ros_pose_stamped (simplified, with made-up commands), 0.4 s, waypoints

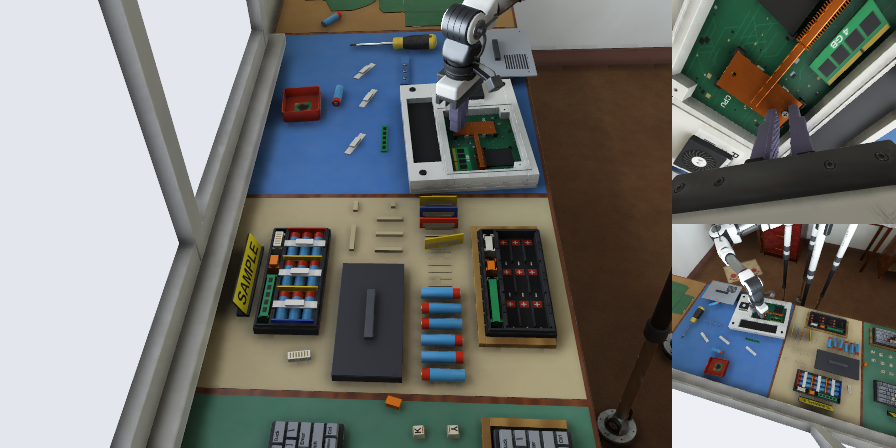R 593 275 804, 0 0 -100, -16 99 0, 13. Base. Camera -135 1232 1679, 56 -46 -69, -69 -72 -8
pose: {position: {x: 0.5931, y: 0.2753, z: 0.8039}, orientation: {x: -0.081, y: 0.997, z: 0.000, w: 0.001}}
gripper: {position: 0.0128}
base: {forward: 0.0000, left: 0.0000, turn_left: 0.000}

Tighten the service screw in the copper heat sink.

pose: {position: {x: 0.5930, y: 0.2754, z: 0.8035}, orientation: {x: -0.557, y: 0.830, z: 0.000, w: 0.002}}
base: {forward: 0.0001, left: 0.0003, turn_left: 0.000}
